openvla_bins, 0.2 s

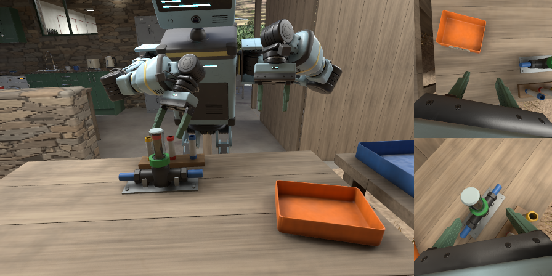R -120 -22 680, -35 93 -13, -75 -20 63, 99. L 188 -89 652, -6 100 -1, -97 -6 24, 58. Camera 380, -3 -93 -36

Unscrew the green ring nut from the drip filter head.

137 135 123 130 146 137 230 128 128 128 128 128 128 134
